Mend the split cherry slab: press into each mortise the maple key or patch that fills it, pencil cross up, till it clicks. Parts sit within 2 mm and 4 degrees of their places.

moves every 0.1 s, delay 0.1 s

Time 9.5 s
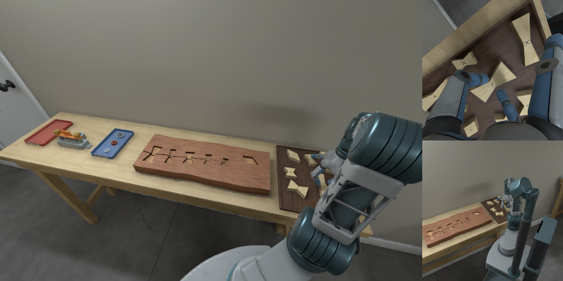C543 R615656358500600500400500501030t500475657i624500638m500525657r376500638e578556307

R500503500
hold
hold
Rt500505500m500495500
hold
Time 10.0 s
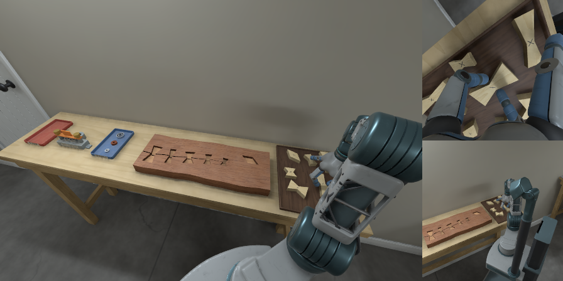C543 R616657358500600501400500501029t500476657i624500638m500524657r376500638e578556308

Rm500495500
Rt500505500m500495500
Rt500505500m500495500
Rt500505500m500498500
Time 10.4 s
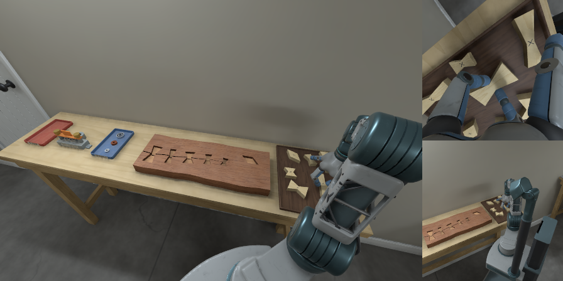C543 R616657358500600501400500501019t500481658i624500638m500519658r376500638e578556307

Rt500505497i499500501m500491495r501500501
Rt500511493i496500503m500480489r506500505
Rt500517489i493500506m500470481r507500506
Ri493500506r507500506
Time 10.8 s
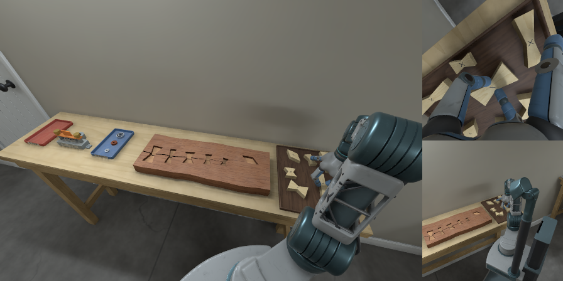C543 R616657358500600500400500501015t500483656i621500641m500517657r380500642e578556307

R500498500t500517490i493500505r507500505
R500491500i493500505r507500505
R500484500i493500505r507500505
R500481500i493500505r507500505
